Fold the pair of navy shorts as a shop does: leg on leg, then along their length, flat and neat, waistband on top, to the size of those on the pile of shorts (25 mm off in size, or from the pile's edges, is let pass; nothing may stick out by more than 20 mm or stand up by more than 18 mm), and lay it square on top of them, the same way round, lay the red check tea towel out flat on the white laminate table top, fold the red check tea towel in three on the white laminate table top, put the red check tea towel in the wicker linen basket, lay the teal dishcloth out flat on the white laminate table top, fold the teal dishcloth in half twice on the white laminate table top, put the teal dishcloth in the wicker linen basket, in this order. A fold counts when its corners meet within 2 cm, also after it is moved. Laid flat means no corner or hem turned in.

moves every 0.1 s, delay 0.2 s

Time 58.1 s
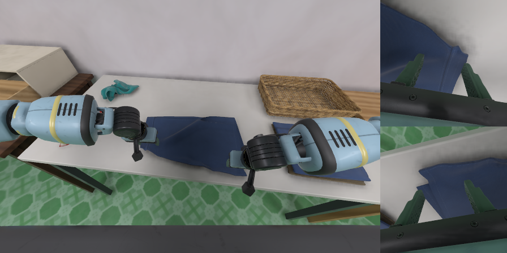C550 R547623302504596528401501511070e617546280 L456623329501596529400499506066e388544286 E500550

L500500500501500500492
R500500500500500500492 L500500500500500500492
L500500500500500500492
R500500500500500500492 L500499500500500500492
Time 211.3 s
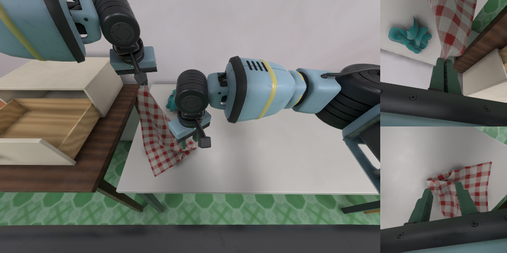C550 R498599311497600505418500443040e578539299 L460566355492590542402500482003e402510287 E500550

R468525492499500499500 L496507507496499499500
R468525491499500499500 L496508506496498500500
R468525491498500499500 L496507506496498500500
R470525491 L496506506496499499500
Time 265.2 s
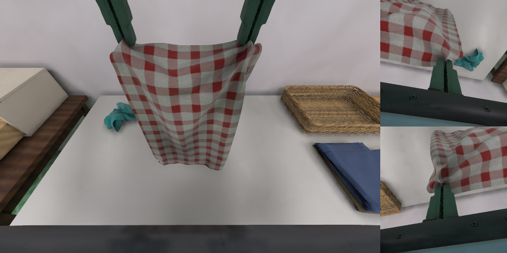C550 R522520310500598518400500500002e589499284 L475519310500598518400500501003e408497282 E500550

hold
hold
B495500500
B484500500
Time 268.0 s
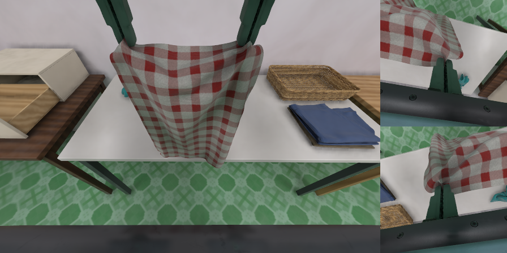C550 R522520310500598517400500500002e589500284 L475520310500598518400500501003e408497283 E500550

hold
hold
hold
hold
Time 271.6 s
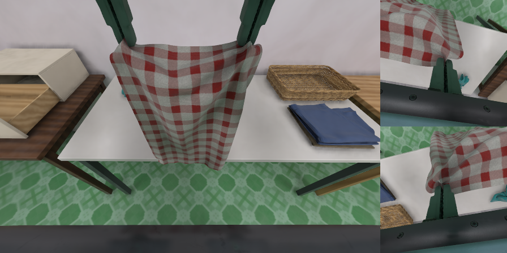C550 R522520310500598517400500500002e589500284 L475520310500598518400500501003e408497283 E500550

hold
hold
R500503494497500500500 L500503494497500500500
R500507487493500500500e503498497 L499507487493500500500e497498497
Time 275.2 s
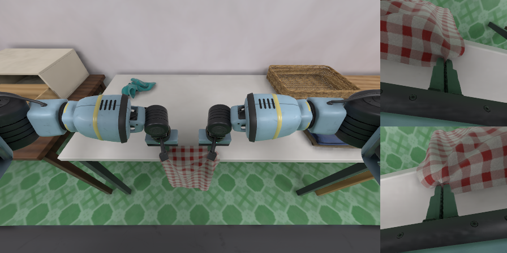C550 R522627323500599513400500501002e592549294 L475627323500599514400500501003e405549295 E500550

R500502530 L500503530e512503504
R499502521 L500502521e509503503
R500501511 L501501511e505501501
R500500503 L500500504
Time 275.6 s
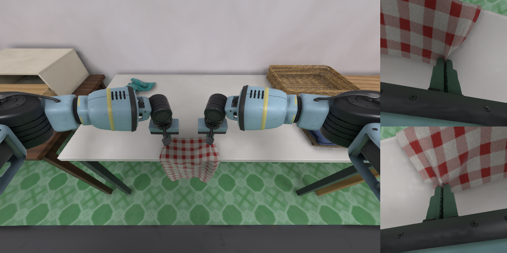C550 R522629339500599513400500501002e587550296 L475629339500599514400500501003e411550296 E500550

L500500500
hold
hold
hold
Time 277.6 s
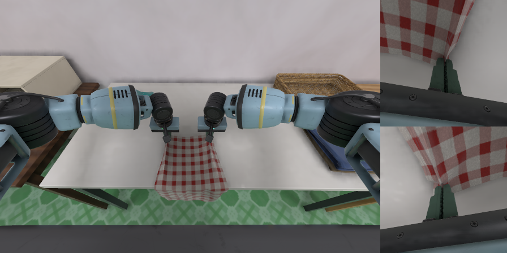C550 R522629341500599514400500501002e586551296 L475629341500599514400500501003e412551297 E500550

B511500500
hold
hold
hold
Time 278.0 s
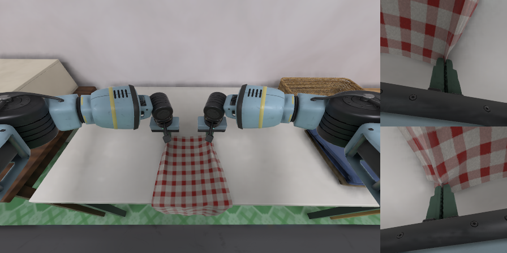C550 R522629340500599513400500501002e586551296 L475629341500599514400500501003e412551296 E500550

hold
hold
hold
hold
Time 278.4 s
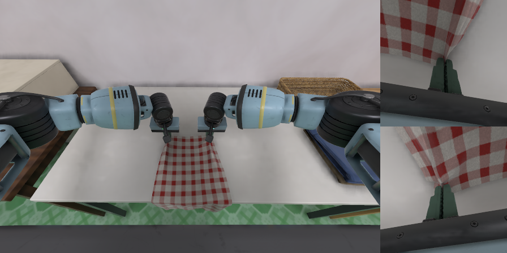C550 R522629341500599514400500501002e586551296 L475629341500599514400500501003e412551297 E500550

hold
hold
hold
hold
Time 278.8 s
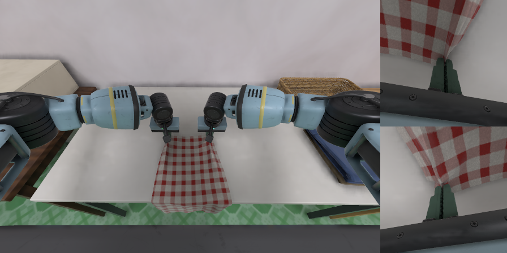C550 R522629341500599514400500501002e586551297 L475629341500599514400500501003e412551297 E500550

hold
hold
hold
hold
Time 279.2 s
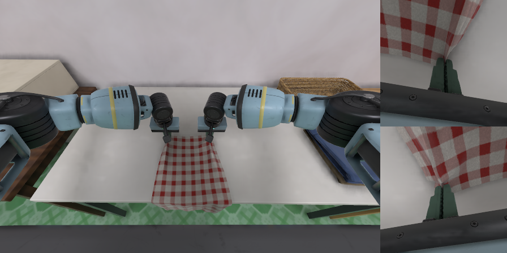C550 R522629341500599514400500501002e586551297 L475629341500599514400500501003e412551297 E500550

hold
hold
hold
hold
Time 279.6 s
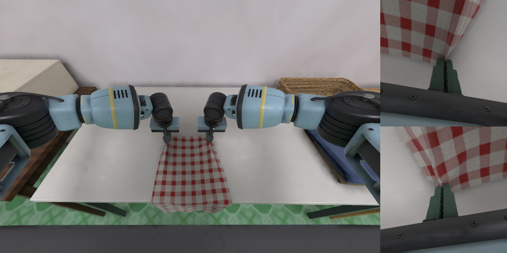C550 R522629341500599514400500501002e586551297 L475629341500599514400500501003e412551297 E500550

hold
hold
hold
hold
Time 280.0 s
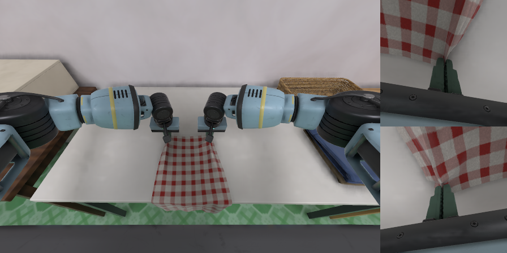C550 R522629341500599514400500501002e586551297 L475629341500599514400500501003e412551297 E500550

hold
hold
hold
hold
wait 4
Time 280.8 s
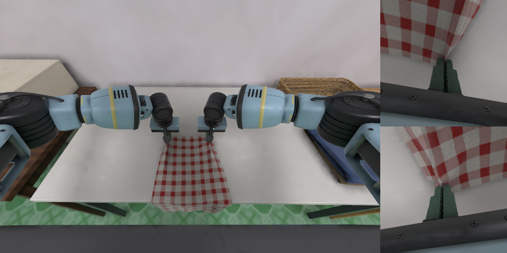C550 R522629341500599514400500501002e586551297 L475629341500599514400500501003e412551297 E500550

hold
hold
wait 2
B501500500
B509500500
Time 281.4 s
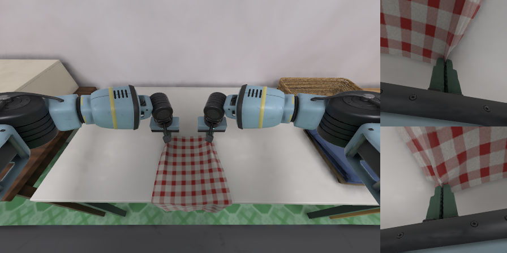C550 R522629341500599514400500501002e586551297 L475629341500599514400500501003e412551297 E500550

B523500500
B539500500
B551500500
B556500500
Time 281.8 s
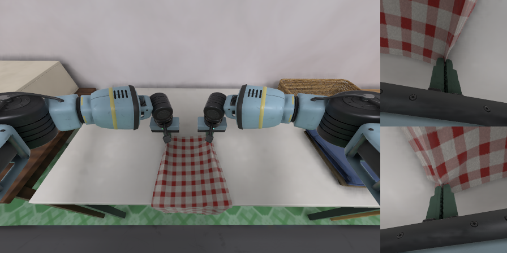C549 R522629341500599514400500501002e586551300 L475629342500599515400500501003e412551300 E500550

B556500500
B551500500
B541499501
B527499501
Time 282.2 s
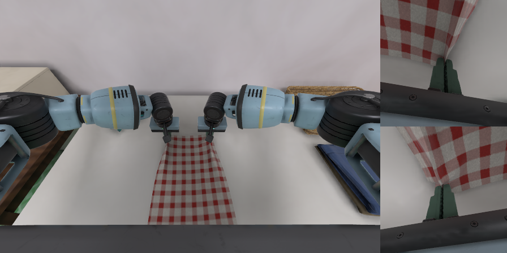C550 R522629341500599514400500501002e586551296 L475629341500599514400500501003e412551297 E500550

B512500500
hold
hold
hold
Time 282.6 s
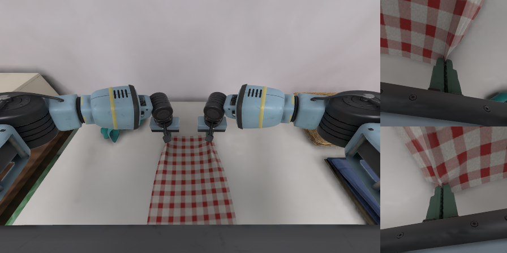C550 R522630340500599513400500501002e585551295 L475629341500599514400500501003e412551296 E500550

hold
hold
hold
hold
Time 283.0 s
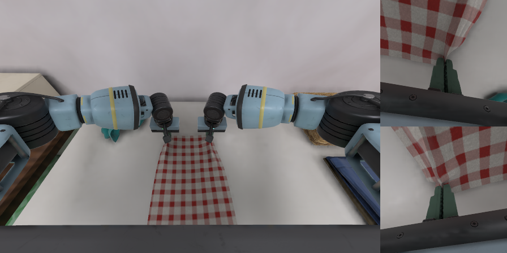C550 R522629341500599514400500501002e586551296 L475629341500599514400500501003e412551297 E500550

E500507
E500526
E500550
E500563
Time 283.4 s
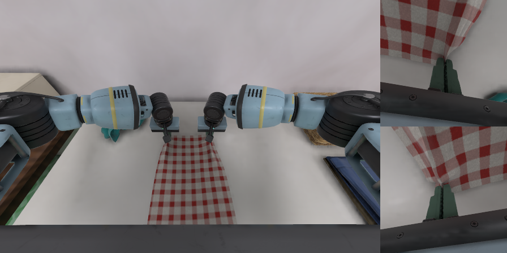C550 R522629341500599514400500501002e586551297 L475629341500599514400500501003e412551297 E500550

E500555
hold
hold
hold
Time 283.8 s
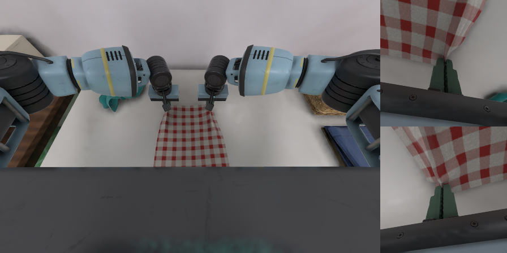C561 R523626344500599514400500501002e586547300 L475625344500599514400500501003e412547300 E500561

hold
hold
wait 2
R500501502500500498500 L500501502500500503500
R500501505500500496500 L500502505500499507500
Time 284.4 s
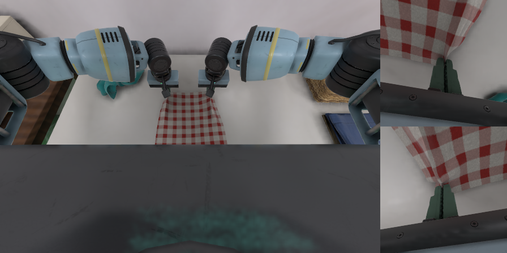C566 R523624345500599514400500501002e586546301 L475624346500599514400500501003e412546302 E500566

R500502508500501494500 L500502508500498511500
R500502510500501493500 L500502510500498514500
R500503510500501492500 L500502511500498515500
R500503510501501492500 L500502510500498514500
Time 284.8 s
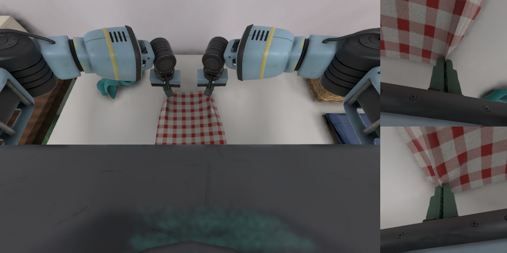C566 R523625347505599514400505502002e582546302 L475625348490599514400490499003e418546303 E500566

R499505508 L502504507
R499507505500500499500 L503507505501500501500
R498507502500500503500 L504508503501501494500
R497506501500499506500 L505507501500502489500
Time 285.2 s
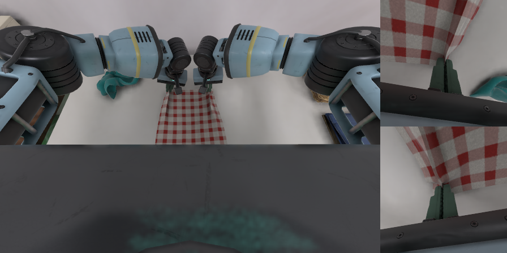C566 R523626351515598514401515503002e574547303 L475626351473595513404473497003e431547305 E500566

R498505501500499508500 L505506500500502486500
R498505500500499508500 L505505500500502485500e478503496
R499503500500499507500 L504503500500502488500
R499502500500499505500 L503502500500501491500
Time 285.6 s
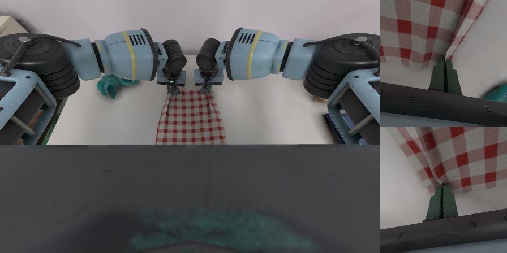C566 R522629352508599514400508502002e577549303 L478629353486598514401486499003e426549304 E500566

L502502500500501495500
hold
hold
hold
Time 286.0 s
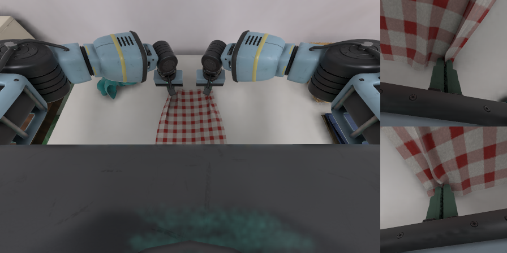C566 R521630352501599514400500501002e580551302 L479630353499599514400499501002e420551303 E500566

E500492
E500472
E500448
E500436
E500447
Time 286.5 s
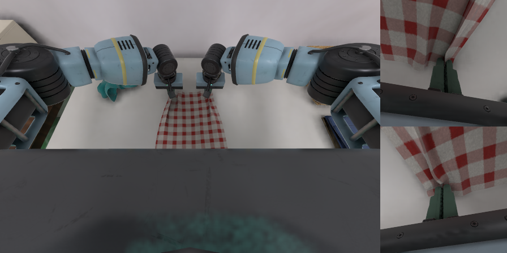C565 R521631352501599514400500501002e580551302 L479631352500599514400500501002e420551303 E500565

hold
hold
hold
hold
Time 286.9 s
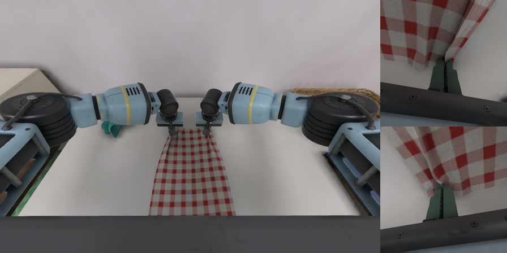C551 R521635348501599514400500501002e580555298 L479635348500599514400500501002e420555299 E500552

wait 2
L499500500
R501501500 L496501500
R503501500 L493501500
R504501500 L492501500
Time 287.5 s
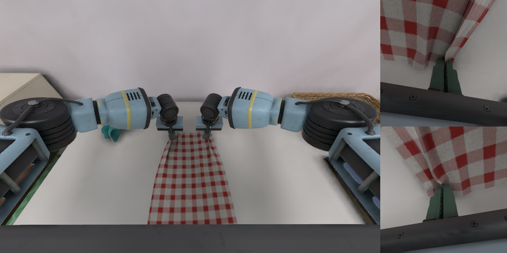C550 R521635348501599514400500501002e580556297 L479635348500599514400500501002e420556298 E500550

R504501500 L493502500
L496502500
hold
hold
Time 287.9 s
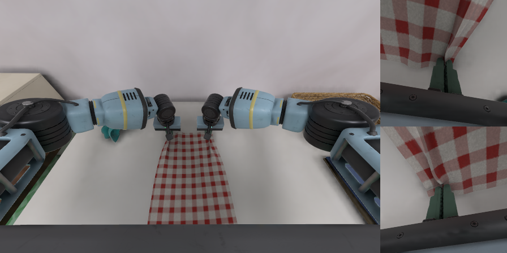C550 R522635348500599514400500501002e581556297 L476635348500599514400500501003e417556298 E500550

R504501500500500500538 L494502500499500500538
R509501500 L489502500
R512501500 L488502500
R510501500 L490502500
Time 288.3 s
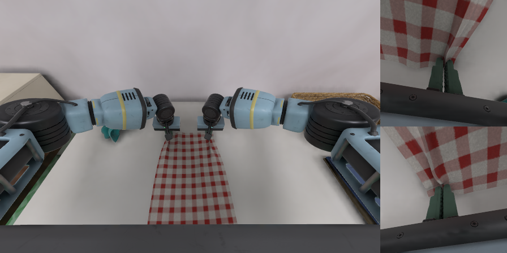C550 R523636348500599514400500501005e581556297 L475635348500599514400500501012e416556298 E500550

R506501501 L494502500
R502501500
hold
hold
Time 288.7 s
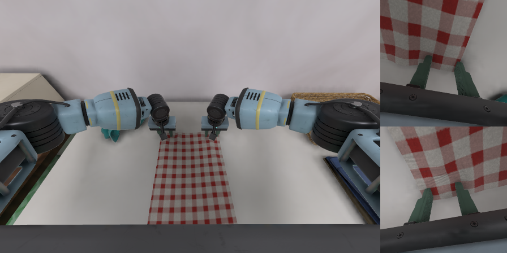C550 R527636348500599514400500501040e585556296 L470635348500599514400500501040e413556297 E500550

R501496500499500500500e500494501 L498497500
R502491500498500500500 L497491499498500500500
R501483500495500500500 L499484499495500500500
R500480497491500500500 L500480498492500500500
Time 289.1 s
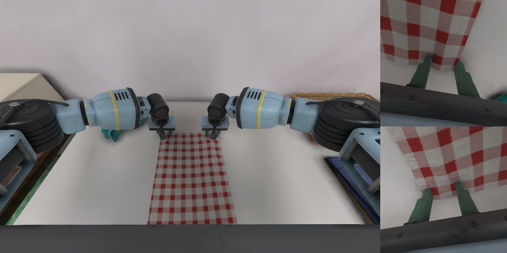C550 R528635347500599513400500501040e585555296 L470635348500599513400500501041e412555297 E500550

R500480496488500500500 L501479496488499500500
R500481494486500500500 L500481494485499500500e512491505
R499481493484500500500 L500482493484500500500
R500482493484500500500 L500482493485500501500
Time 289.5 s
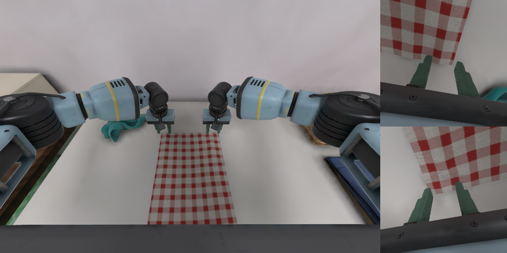C550 R528626346500600499400500501040e584552297 L470626347500600499400500500041e414552297 E500550

R499485494487500500500 L501485494487500500500
R500490495491500500500 L501490496491500500500
R500495498495500500500 L500495498495500500500
L500498499
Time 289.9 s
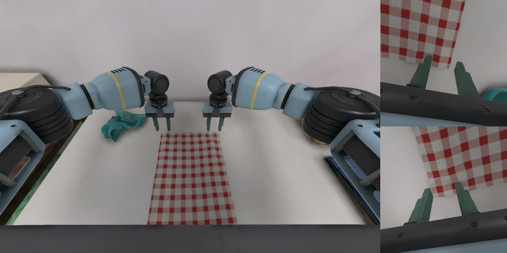C550 R528620344500598480400500501040e578550298 L470620344500598480400500500041e420550299 E500550

hold
hold
E500501
E500508
E500516
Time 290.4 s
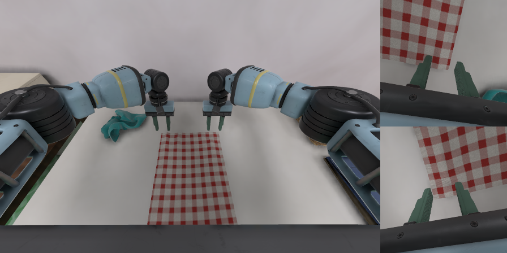C550 R528618343500597476400500501040e576550299 L470618343500597476400500501041e421550299 E500550

E500518
hold
hold
hold
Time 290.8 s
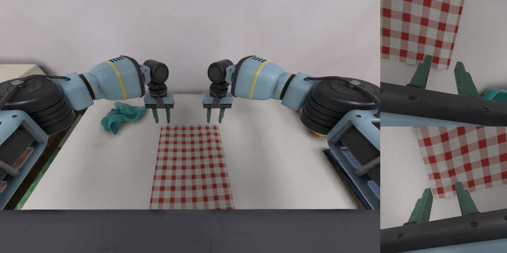C553 R528617344500597476400500501040e576549299 L470617344500597476400500501041e421549300 E500553

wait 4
E500496
E500488
E500482
E500484
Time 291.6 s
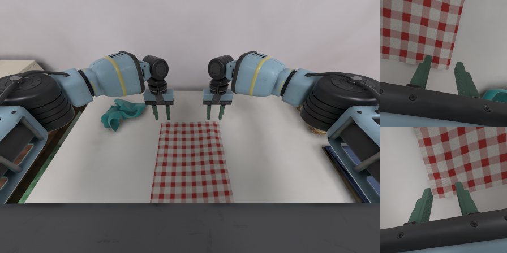C554 R528617344500597476400500501040e576549300 L470617344500597476400500501041e421548300 E500554

hold
hold
hold
hold
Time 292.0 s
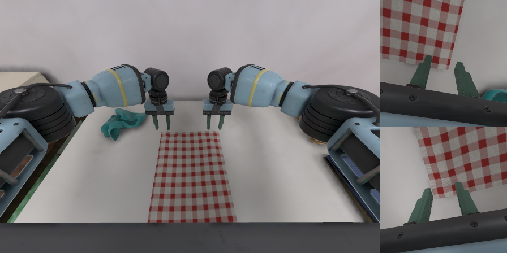C550 R528618343500597476400500501040e576550299 L470618344500597476400500500041e421550300 E500550

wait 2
R500501496504500500500 L500501496504500500500
R501502491508500500500e522492496 L500502491508500500500
R501502485512500500500 L501503485512500500500
R501502482515500500500 L501503481515500500500
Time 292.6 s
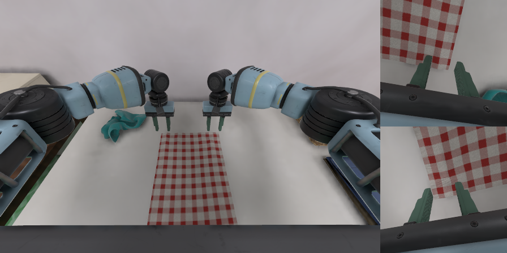C550 R528619342500597478400500501040e578550298 L470618343500598478400500501041e420549299 E500550

R501503480517500500500 L501503479517500500500
R502503479517500500500 L501503480517500500500e477491492
R501502479517500500500 L502503479517500500500
R501502479517500500500 L502502479517500500500
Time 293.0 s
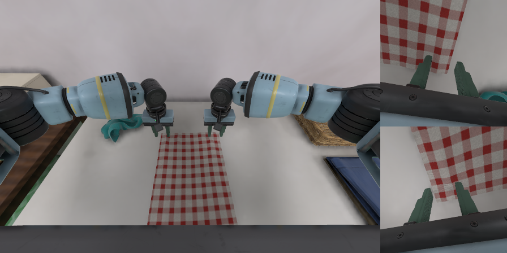C550 R528619336500600496400500501040e591546295 L470619337500600496400500500041e407547296 E500550

R501502480517500500500 L502502479516500500500
R501502480517500500500 L501502479516500500500
R501502479517500500500e508502496 L501502479517501500500
R501502479517499500500e503502498 L502501479517500500500
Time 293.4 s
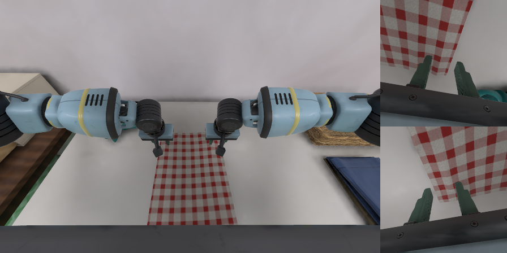C550 R529620327501598522400500501040e599545292 L471620327500598522400500500041e400545293 E500550

R501501479517499500500e501507499 L502501479517500500500
R501501479517500500500 L502501479517500500500
R501500479517500500500 L502500479518500500500
R501500480517500500500 L502500480517500500500e513515504
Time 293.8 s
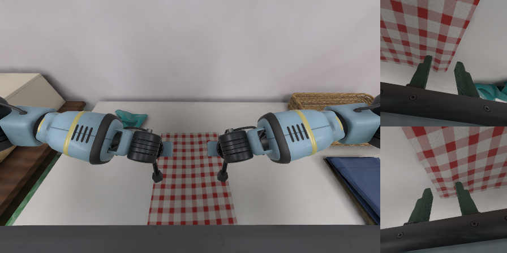C550 R529621317500588548400500500040e601546291 L472621317500588548400500500041e399548292 E500550

R501500484514500500500 L502500483514500500500
R500500488510500500500 L502499489510500500500
R500500494505500500500 L501500494
hold
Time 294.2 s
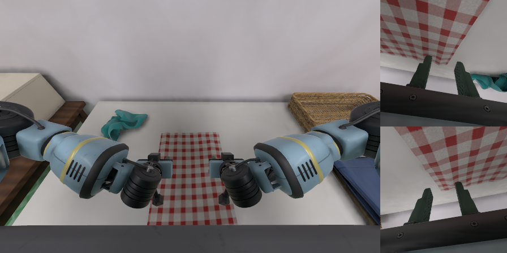C550 R529621308500574567400500500040e599554291 L472621308500574568400500500041e403554293 E500550

hold
hold
B497500500
B489500500
L500499499501500500500 B477500500
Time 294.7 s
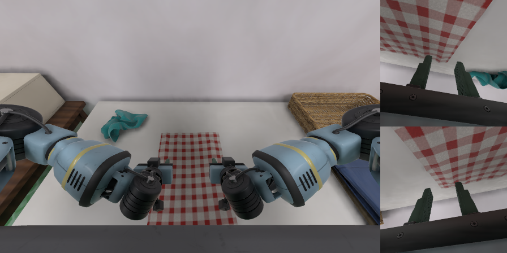C550 R529621306500571571400500500040e598556291 L472621307500571570400500500041e404556293 E500550

B464500500
B454500500
L500499498 B446500500
B440500500
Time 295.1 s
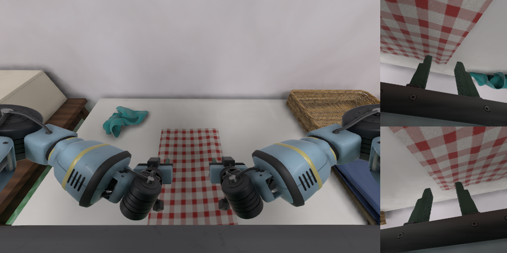C550 R529621306500571570400500500040e598555290 L472621306500571571400500500041e404556293 E500550

B436500500
B435500500
B436500500
B440500500
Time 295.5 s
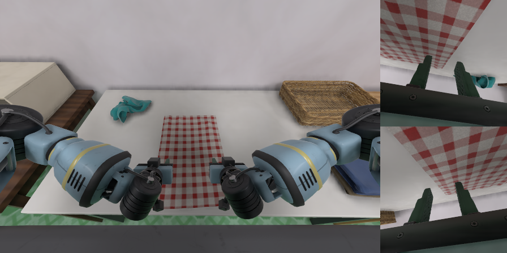C550 R529621306500571571400500500040e598555291 L472621307500571571400500500041e404556293 E500550

B446500500
B454500500
B463500499
B474500499
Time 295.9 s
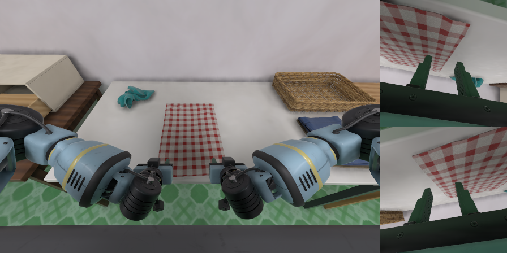C550 R529621307500571571400500500040e598556289 L472621307500570571400500500041e404556291 E500550

B486500500
hold
hold
hold
